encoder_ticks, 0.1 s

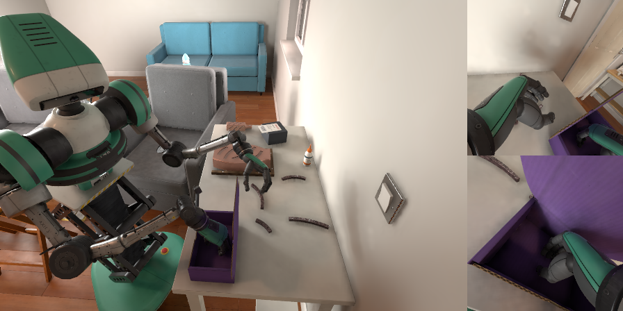R joints 47 13 -51 89 26 -80 27, 526 16 19, -15 -6 -99, 91 38 -16, 24, tips 15 27 124, 21 64 124, 4 66 124, -12 68 122, -28 70 109. L joints 27 12 10 100 50 -72 28, 599 196 159, 17 -80 -58, -98 -21 0, 36, tips 15 -21 124, 21 -72 125, 4 -72 125, -12 -73 122, -27 -75 109. Torso joints 238. Base. Camera 823 -408 803, -36 71 -61, 90 44 -2
2585,2198,1473,3061,2345,1138,2361,24,15,27,124,21,64,124,4,66,124,-12,68,122,-28,70,109,2352,2187,2162,3182,2616,1234,2364,36,15,-21,124,21,-72,125,4,-72,125,-12,-73,122,-27,-75,109,238,0,0,2048

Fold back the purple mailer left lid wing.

2583,2197,1469,3052,2346,1137,2359,27,15,27,124,21,69,126,4,68,125,-12,68,122,-28,70,109,2350,2186,2161,3186,2614,1233,2367,36,15,-21,124,21,-72,125,4,-72,125,-12,-73,122,-27,-75,109,238,0,0,2048
